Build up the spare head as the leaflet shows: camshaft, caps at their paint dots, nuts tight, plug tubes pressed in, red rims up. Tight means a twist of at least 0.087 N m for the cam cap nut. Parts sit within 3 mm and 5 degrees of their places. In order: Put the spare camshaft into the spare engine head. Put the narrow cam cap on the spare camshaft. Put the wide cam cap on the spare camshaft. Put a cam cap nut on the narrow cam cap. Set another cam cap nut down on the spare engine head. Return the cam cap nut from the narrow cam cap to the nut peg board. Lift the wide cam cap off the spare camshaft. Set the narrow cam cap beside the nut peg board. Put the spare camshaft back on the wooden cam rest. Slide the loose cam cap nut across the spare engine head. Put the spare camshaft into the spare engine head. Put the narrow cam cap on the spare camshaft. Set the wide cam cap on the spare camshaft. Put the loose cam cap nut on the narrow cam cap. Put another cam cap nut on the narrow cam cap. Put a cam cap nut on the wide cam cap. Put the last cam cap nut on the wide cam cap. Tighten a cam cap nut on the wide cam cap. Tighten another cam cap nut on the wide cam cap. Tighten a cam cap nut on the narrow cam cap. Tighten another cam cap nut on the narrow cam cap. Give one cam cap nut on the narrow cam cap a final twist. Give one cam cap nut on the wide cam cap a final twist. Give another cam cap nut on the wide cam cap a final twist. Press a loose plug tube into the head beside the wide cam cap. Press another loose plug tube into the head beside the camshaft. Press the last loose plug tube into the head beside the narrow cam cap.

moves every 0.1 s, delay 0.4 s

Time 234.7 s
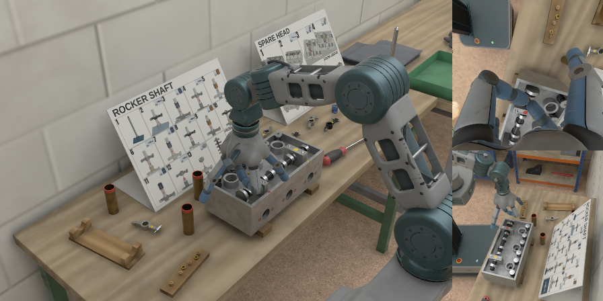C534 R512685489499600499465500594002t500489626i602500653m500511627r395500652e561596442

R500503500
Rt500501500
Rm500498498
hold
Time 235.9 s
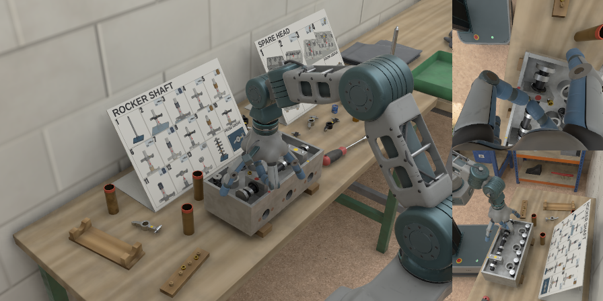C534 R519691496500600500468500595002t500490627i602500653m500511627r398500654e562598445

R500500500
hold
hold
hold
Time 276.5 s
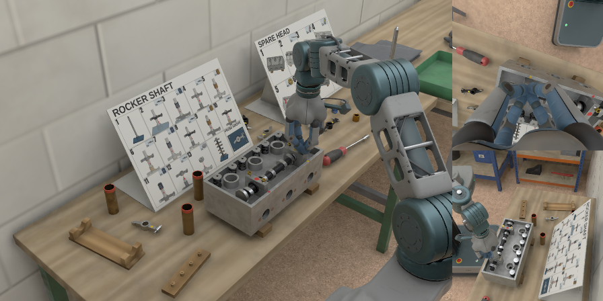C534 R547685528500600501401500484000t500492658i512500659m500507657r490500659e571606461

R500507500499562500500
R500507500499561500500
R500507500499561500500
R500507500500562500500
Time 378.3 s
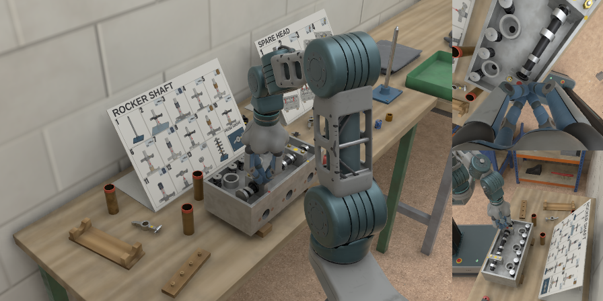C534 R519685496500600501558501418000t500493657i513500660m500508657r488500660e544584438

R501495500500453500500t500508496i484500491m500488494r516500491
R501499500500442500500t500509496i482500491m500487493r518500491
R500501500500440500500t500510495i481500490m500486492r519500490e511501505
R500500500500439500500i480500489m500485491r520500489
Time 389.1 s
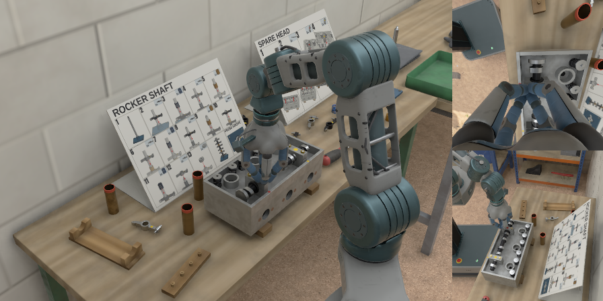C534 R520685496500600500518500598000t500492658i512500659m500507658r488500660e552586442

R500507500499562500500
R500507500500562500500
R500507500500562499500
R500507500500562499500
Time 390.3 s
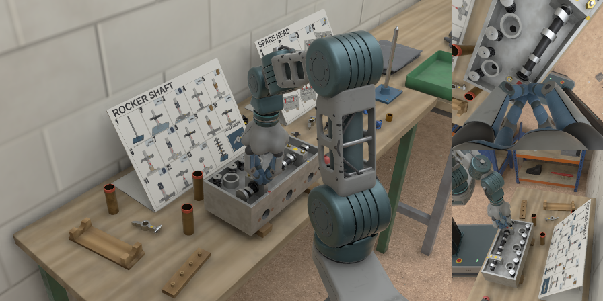C534 R519685496499600501557501418000t500493658i511500659m500508658r489500659e545584439

R500492500500496499500
R500492500500476499500t500507497
R500496499500453500500t500508496i487500493m500490494r513500492
R501500500500442500500t500509496i485500493m500488494r515500492
R501500501500440500500t500510495i484500491m500487493r517500491
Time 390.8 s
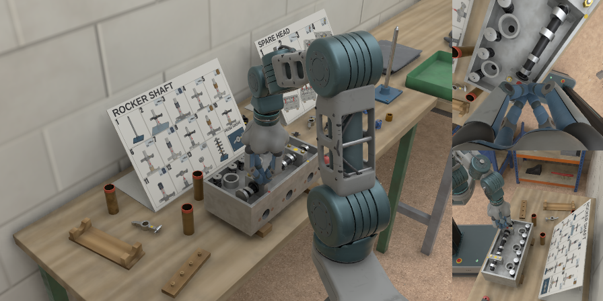C534 R519683496500600501563501422000t500492658i511500659m500508658r489500660e545584438

R500500500500439500500t500511494i482500490m500486492r518500490e510502505
R500500500500439500500i481500489m500485491r519500489
R500500500500440500500t500512493i480500488m500483490r520500488
R499500500499440500500
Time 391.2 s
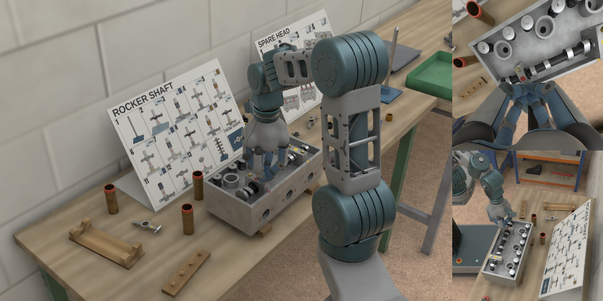C534 R520683496500600500600500495000t500492658i512500660m500509658r488500660e548584439

R500500500499439500500r520500488
R501500500500439500500
R500500500500439501500
R499500500500440500500e508503504
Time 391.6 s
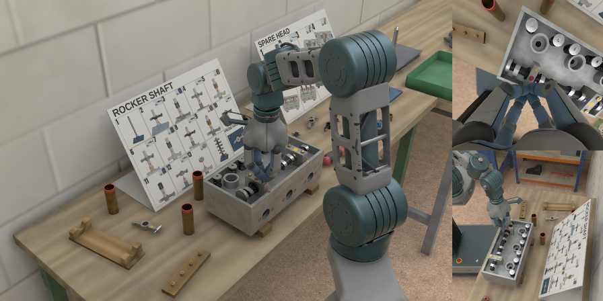C534 R519683496500600500574500567000t500493658i511500659m500508658r489500659e551585440

R500501500500440500500
R501500500500439500500
R500500500500439500500
R499500500500440500500
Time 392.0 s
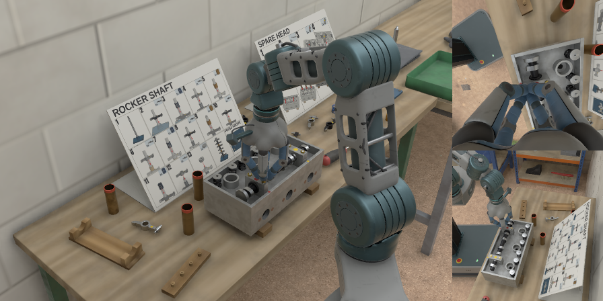C534 R519683496500600500493500600000t500493658i511500659m500508658r489500659e554586442

R500500500500440500500
R500500500500439500500
R500500500500439500500
R500500500500440500500
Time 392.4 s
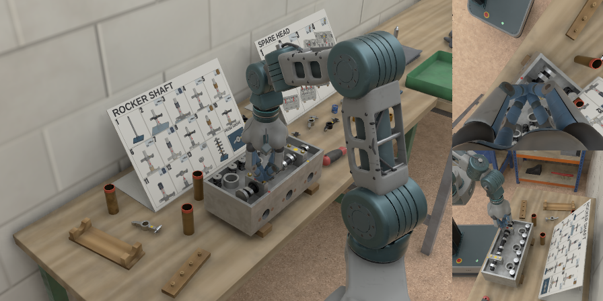C534 R519683496500600500418500557000t500493658i511500659m500508658r489500659e556586442

R500500500500440500500
R500500500501439500500
R500500500501439500500e506503500
R500500499500439500500
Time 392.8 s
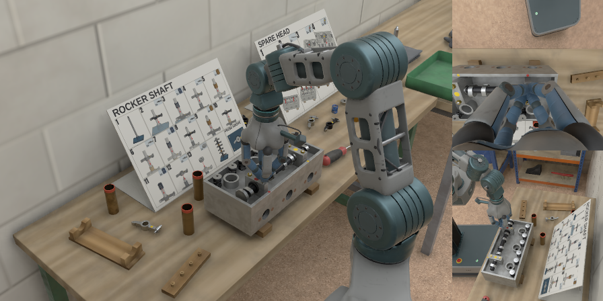C534 R520683496500600500404500471000t500493658i511500659m500508658r489500659e557587443

R500500500500440500500
R500502500500444500500
R500509500500464500500
R500514500500491500500
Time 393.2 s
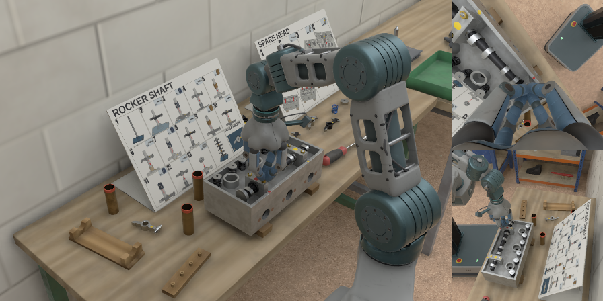C534 R520683496500600500474500404000t500493658i511500659m500508658r489500659e559588443

R500511500501523500500
R500508499500548500500t500508496i485500492m500488494r515500492
R500508500499559500500t500507497i488500494m500491496r513500494
R500508500499562500500
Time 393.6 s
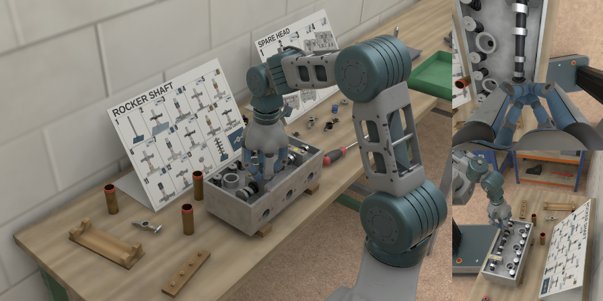C534 R520685496500600500514500401000t500493658i511500659m500508658r489500659e559589444

R500508500499562499500m500491495e497502503
R500508500499562499500r513500493
R500508500499562500500
R500508500499562500500
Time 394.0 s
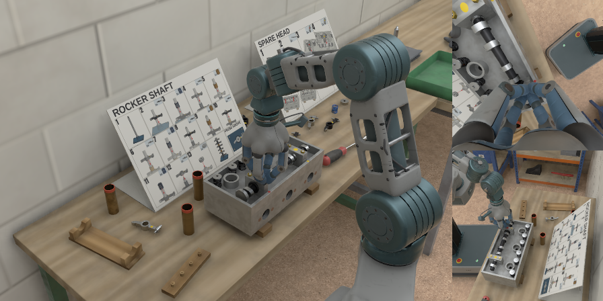C534 R520685496500600501441501419000t500492658i512500659m500509658r488500660e557588444

R500508500499562500500
R500508500499562500500
R500508500499562500500
R500508500499562500500
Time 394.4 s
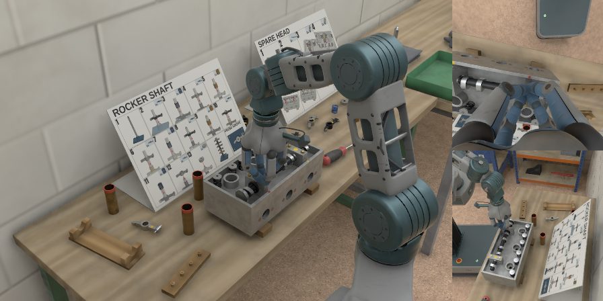C534 R520685496500600500400500496000t500493658i511500659m500509658r488500660e556587444

R500507500499562500500e497500502
R500507500499562499500e497501502
R500507500500561500500
R500507500500562500500
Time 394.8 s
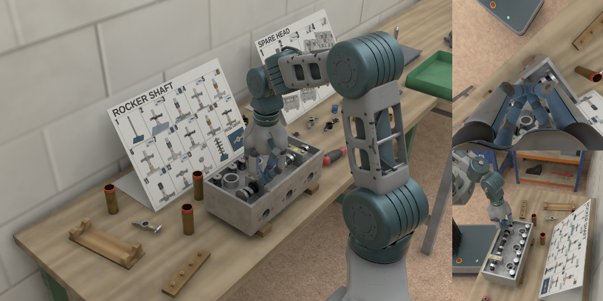C534 R520685496500600500443500582000t500493658i511500659m500509658r488500660e554586443

R500507501500562500500
R500507501499562500500
R500507500499562500500
R501507500500562500500e494499500
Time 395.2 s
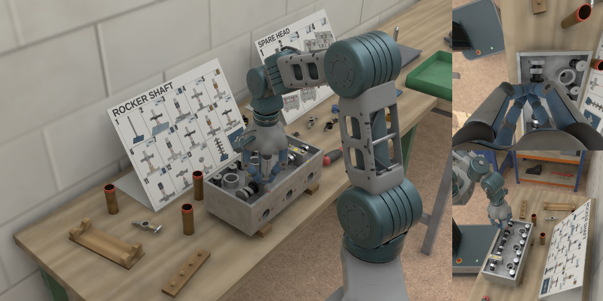C534 R519685496499600500518500598000t500493658i511500659m500509658r488500660e553586442

R501507500500562499500e494499500
R500507500499562500500e493500500
R500507500499562500500e492500500
R501507500500562499500
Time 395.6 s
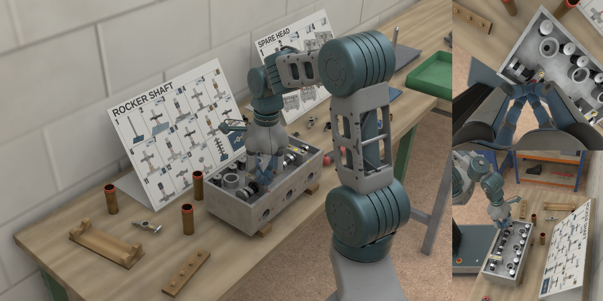C534 R519685496499600500588501547000t500493658i511500659m500509658r488500660e551585441

R501507500500562499500
R500507500499558500500
R501507500499537500500
hold
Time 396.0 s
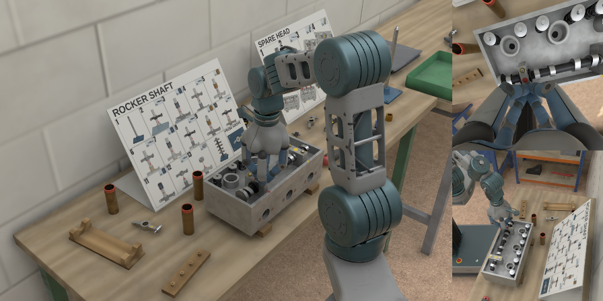C534 R519685496499600501592501461000t500493658i512500660m500509658r488500660e548585440

R500507499500503499500
hold
hold
R501499500
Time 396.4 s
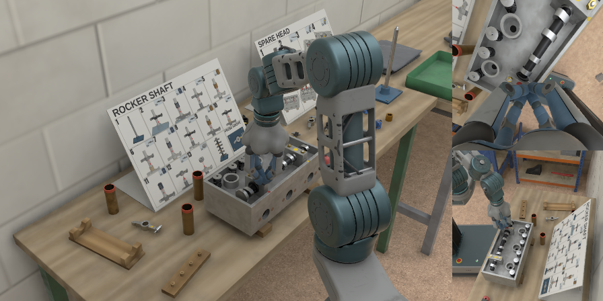C534 R519685496499600501558501419000t500493658i512500660m500509658r488500660e545584439

R501492500499497500500
R500492500500476500500i486500493m500490495r514500493
R500496499500453500500t500508496i485500492m500488494r515500492e510500503
R500500500500442500500t500509495i484500491m500487493r517500491e511501505
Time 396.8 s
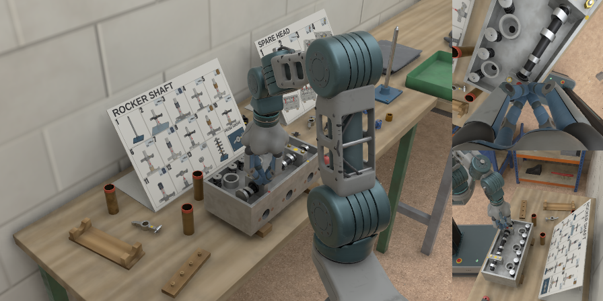C534 R519685496500600501558501419000t500493658i512500660m500509658r488500660e545584438

R501500501500440500500t500510494i482500490m500486492r518500490
R500500500500440500500t500511494i481500489m500485491r519500489
R499500499500439500500t500511494i480500489m500484491r520500489
R500500500500439500500i480500488m500483490r521500488
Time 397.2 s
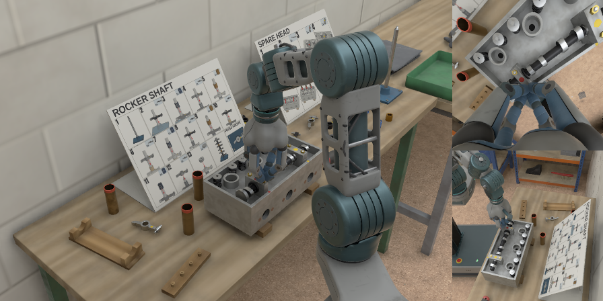C534 R520683496499600500593501463000t500493658i512500660m500509658r488500660e549584439

R500500500500439500500
R500500500500440500500e508503505
R500500500500440500500
R501500500500439500500
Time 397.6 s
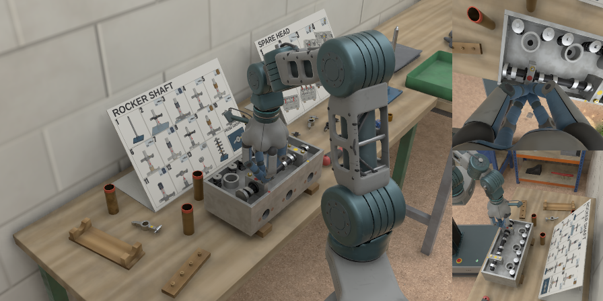C534 R520683496500600500581500559000t500493658i512500659m500508658r488500660e551585440

R500501500500439500500
R499501500500440500500
R500500500500440500500
R500500500500439500500
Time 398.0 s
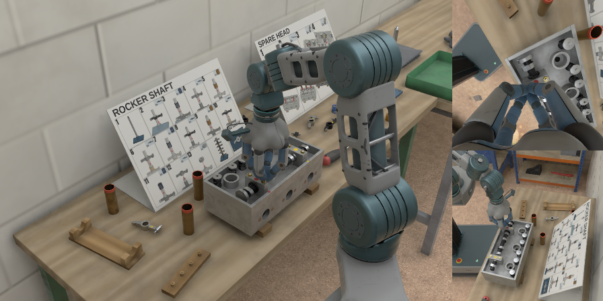C534 R520683496500600500515500599000t500493658i512500659m500508658r488500659e554586441

R500500500500439500500
R500500500500440499500
R500500500500440499500e505503502
R500500500500439500500
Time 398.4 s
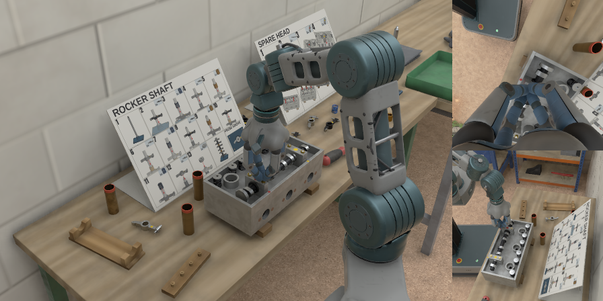C534 R519683496500600500432500573000t500493658i512500659m500508658r488500659e555586442

R500500500500439500500
R499500500500440500500
R499500499500440500500
R501500500500439500500
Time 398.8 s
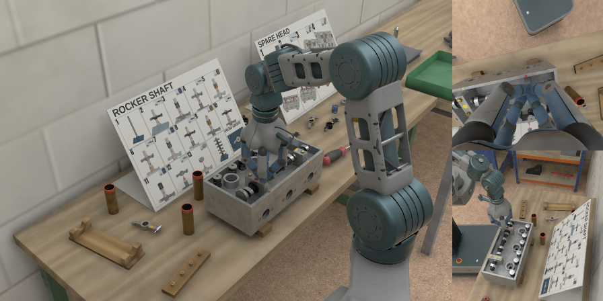C534 R520683496500600500402500482000t500493658i512500659m500508658r488500659e557587443

R501500500500439500500
R500500500500439500500
R500501500500444500500
R500508500500465500500
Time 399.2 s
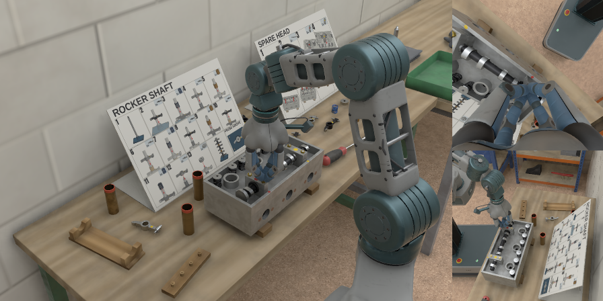C534 R520683496500600500443500418000t500493658i512500659m500508658r488500659e558588443

R500515500500491500500
R500512500500523500500e500504503
R500508499500548500500t500507496i486500492m500490494r514500492
R500508499500559500500t500505497i489500494m500493496r511500494
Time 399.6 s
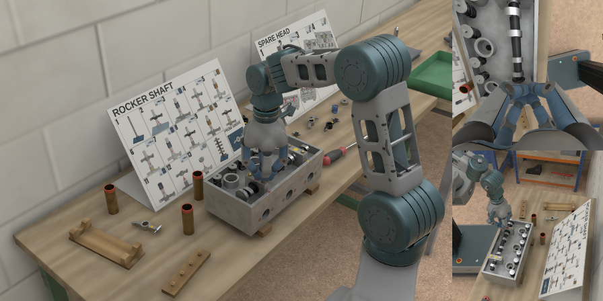C534 R519685496500600500515500401000t500493658i511500659m500508657r489500659e558588444

R500508499499561500500m500493497
R500508499499562500500i488500494
R499508499499562500500
R499508499499562499500
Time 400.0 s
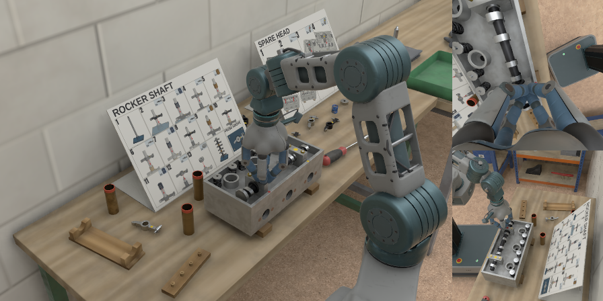C534 R520685496500600501461501408000t500493657i511500659m500507656r488500659e558589444

R499507500499561499500e496501503
R499507500499561499500
R499507500500562500500
R499508500500562500500t500507497
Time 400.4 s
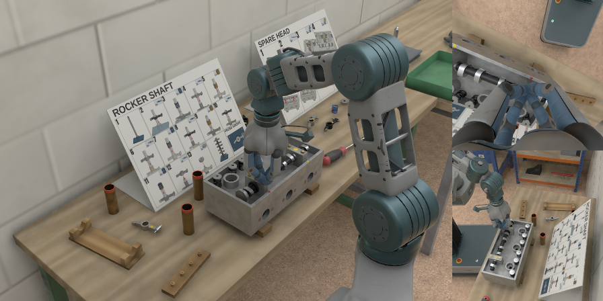C534 R520685496500600500401500484000t500493657i512500659m500507656r488500659e557588444

R500507501499562500500
R500507501499562500500
R500507501499562500500
R500507501499562500500e496500503
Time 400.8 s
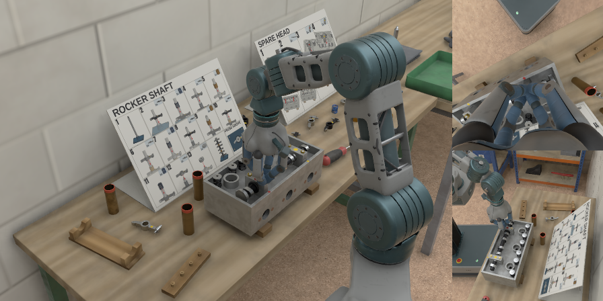C534 R520686496500600501419500559000t500494657i511500659m500506656r488500659e555587443

R500507501499562500500e497500503
R500507501500562500500e495500501
R500507500500562500500
R500507500499562500500
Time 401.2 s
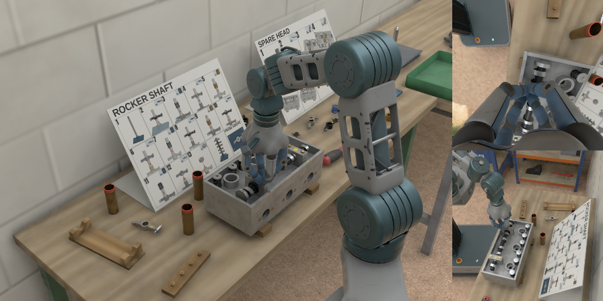C534 R519685496500600500507500600000t500494657i512500659m500507657r488500659e554586443

R501507501499562500500
R501507500499562499500
R501507500500562499500
R501507500500562500500e494500500
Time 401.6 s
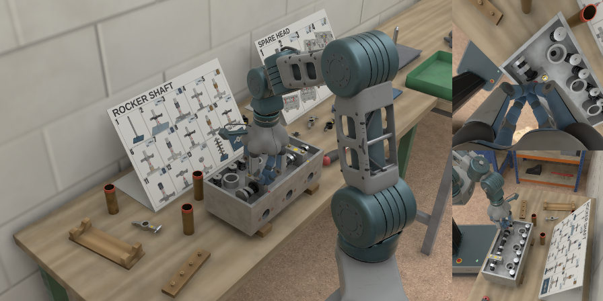C534 R519685496499600500575501566000t500494657i512500659m500506656r488500659e552585442

R501507500500562500500e495500500
R501507500499562500500
R500507499499558500500
R500507499500537499500m500493496
